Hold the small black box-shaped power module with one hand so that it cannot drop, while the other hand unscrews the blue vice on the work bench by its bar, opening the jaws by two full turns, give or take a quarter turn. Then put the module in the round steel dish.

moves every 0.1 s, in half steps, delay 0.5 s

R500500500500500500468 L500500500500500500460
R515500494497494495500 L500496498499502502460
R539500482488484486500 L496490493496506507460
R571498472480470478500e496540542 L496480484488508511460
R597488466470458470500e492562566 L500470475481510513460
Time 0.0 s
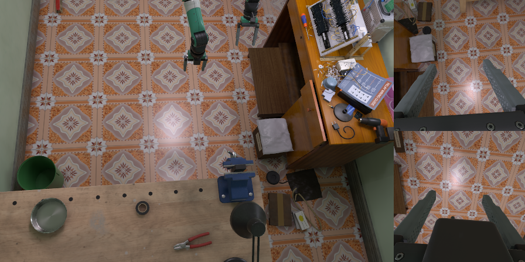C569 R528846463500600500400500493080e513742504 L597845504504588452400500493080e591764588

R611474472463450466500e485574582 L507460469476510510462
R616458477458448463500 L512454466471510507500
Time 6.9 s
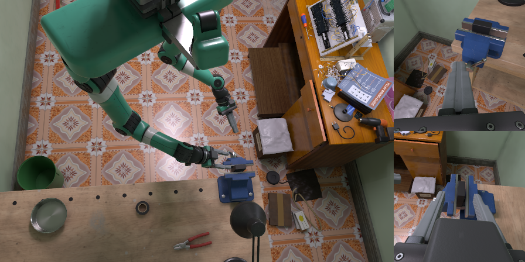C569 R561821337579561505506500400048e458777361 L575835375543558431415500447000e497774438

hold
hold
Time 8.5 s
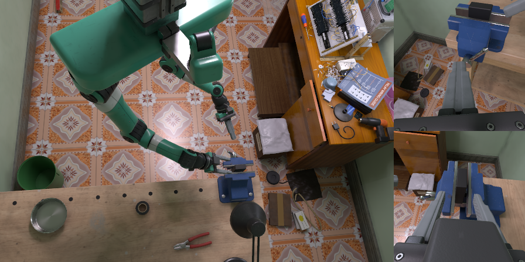C569 R568838336579562505507500400048e465790358 L575847371540556428412500452000e499790438

R516504501500500500460 L508518463
R506502500500500500460 L509518467
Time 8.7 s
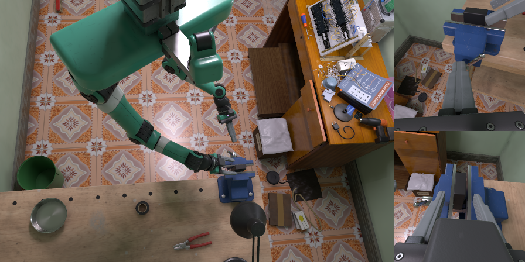C569 R574841336578562506507500400048e471787356 L576846367536556425410500457000e502791438

R503502499500500500460 L508516475
R500500500500500500472 L506512483
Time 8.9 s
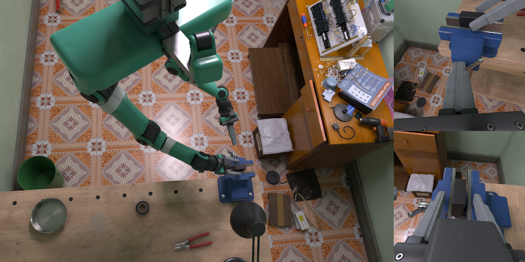C569 R579843336578562506507500400048e477783354 L576847364532555422408500462000e505792437

L503506491
L502502494
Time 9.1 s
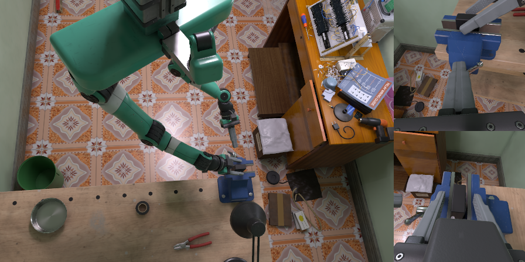C569 R582844336578563506507500400048e481781353 L577848360529554421406500466000e508793435

hold
hold
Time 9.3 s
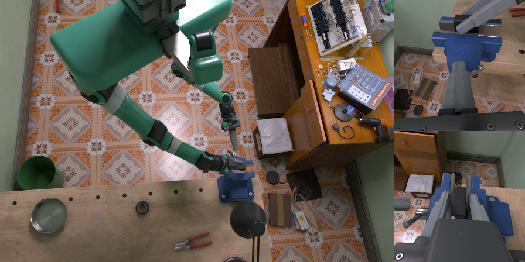C569 R582844336578563506507500400028e482780353 L578849358527553420405500468000e511793434

hold
L481504500502506501500
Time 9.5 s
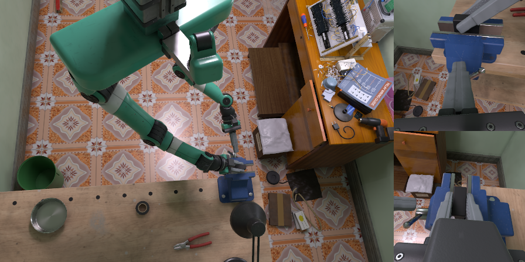C569 R582844336578563506507500400021e483780353 L578850356527553420405500468000e513794434

L461508497504514501500
L437522498508522501500
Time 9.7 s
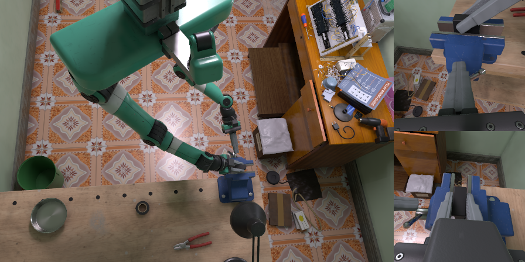C569 R582844336578563506507500400021e483780353 L578851355527553420405500468000e513794434

L425540496512526502500
L425566496516526503500
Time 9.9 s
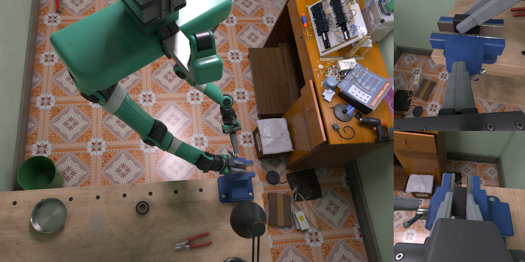C569 R582844336578563506507500400021e483780353 L578851355527553420405500468000e514794433

L431590498521522507500
L457606502523512506500
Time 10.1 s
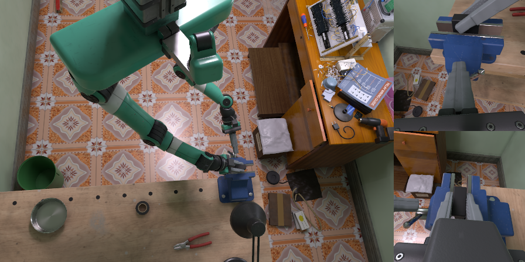C569 R582844336578563506507500400021e483780353 L577851355526554420405500469000e513794434

L486612504523504506500
L518608508521492505500
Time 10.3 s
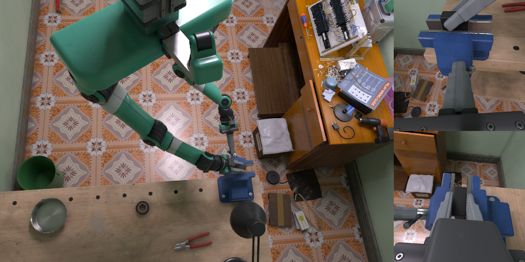C569 R583844336578563506507500400021e483780353 L573852355522555419403501475000e513794434

L543598510519484506500
L566578512513476504500
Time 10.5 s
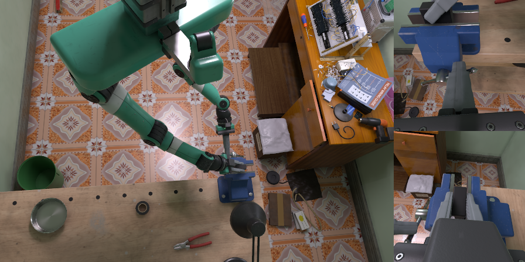C569 R583844336578563506507500400021e483780353 L567858354516559421402501482000e513794435

L582556513509470503500
L595528513504468501500
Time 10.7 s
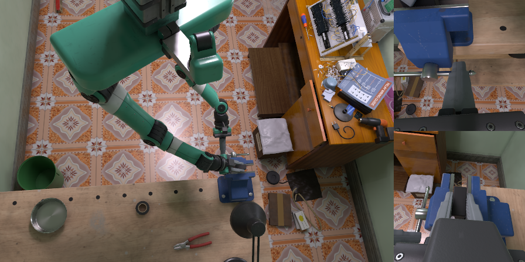C569 R583844336578563506507500400021e483780353 L564866354512563424401501485000e515794434

L599502512498466499500
R503500499 L597476512495468496500
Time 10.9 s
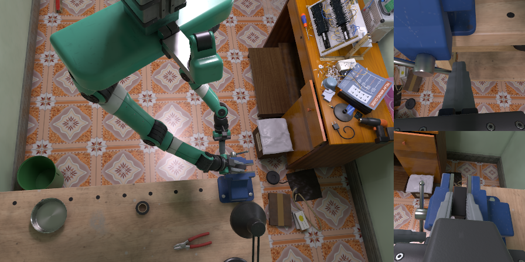C569 R583844336578563506507500400021e482780353 L566874354513567427402501483000e520794430

L592454510489472494500
L577430505486478491500
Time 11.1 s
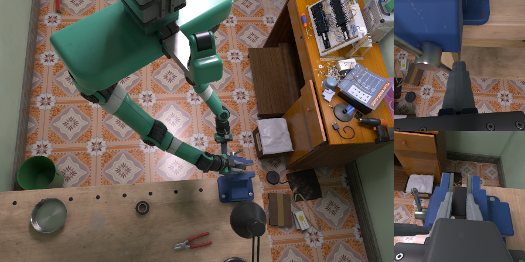C569 R582844336578563506507500400021e482780353 L571880354517570430403500476000e526794426

L558412503484484490500
L534398501482492490500
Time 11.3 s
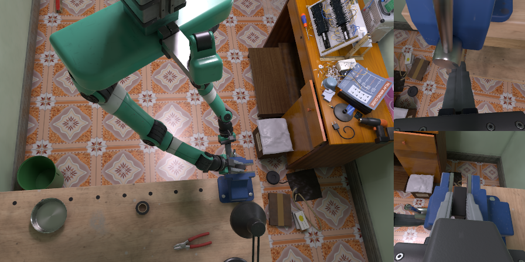C569 R582844336578563506507500400021e482780353 L578882355522570432405499468000e531793422

L509388497480500489500
L481390494480508489500
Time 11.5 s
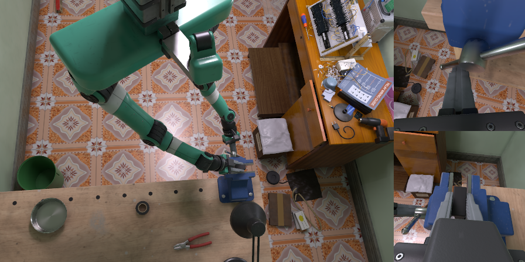C569 R582844336578563506507500400021e482780353 L585881356529569433408500460000e534793421

L448400491482518492500
L418424492487526494500
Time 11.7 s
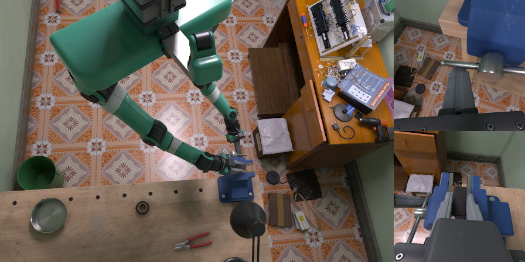C569 R582844336578563506508500400021e483780353 L590876357534566433411500455000e533793422

L399450492492532497500
L386486493502536501500
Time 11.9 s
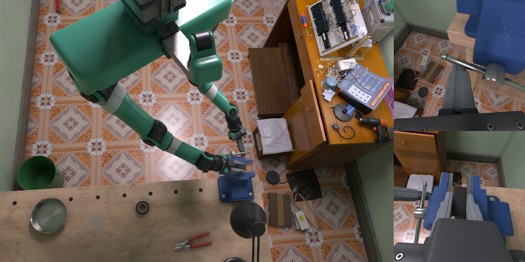C569 R582844336578563506508500400021e483780353 L592868358537562431412500453000e528794425

L388518494508538503500
L398554495515534505500
